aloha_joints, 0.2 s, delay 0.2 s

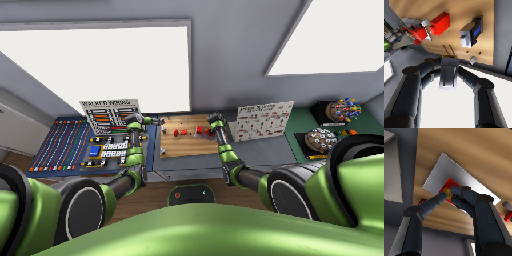R joints -5 11 76 -39 -75 -102, 554 -246 812, 1 1 -100, -39 92 1, 7, tips 0 -11 143, 12 13 145, -12 13 146. L joints 11 14 76 15 -60 -118, 633 192 878, 25 -73 -64, 51 66 -56, 13, tips 0 15 145, 12 -14 146, -12 -15 146. Torso joints 715. Base. Camera 99 -5 1703, 49 -4 -87, -8 -100 0
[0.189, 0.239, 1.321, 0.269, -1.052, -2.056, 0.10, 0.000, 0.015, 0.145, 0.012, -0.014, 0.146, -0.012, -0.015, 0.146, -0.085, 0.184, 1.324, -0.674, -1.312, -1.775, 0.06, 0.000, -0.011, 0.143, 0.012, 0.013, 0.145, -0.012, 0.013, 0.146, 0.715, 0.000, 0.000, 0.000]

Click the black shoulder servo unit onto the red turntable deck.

[0.188, 0.245, 1.312, 0.268, -1.051, -2.055, 0.00, 0.000, -0.014, 0.129, 0.012, 0.013, 0.131, -0.012, 0.011, 0.132, -0.056, 0.419, 0.977, -0.516, -1.862, -0.865, 0.00, 0.000, 0.006, 0.135, 0.012, 0.000, 0.140, -0.012, -0.003, 0.139, 0.714, 0.000, 0.000, 0.000]
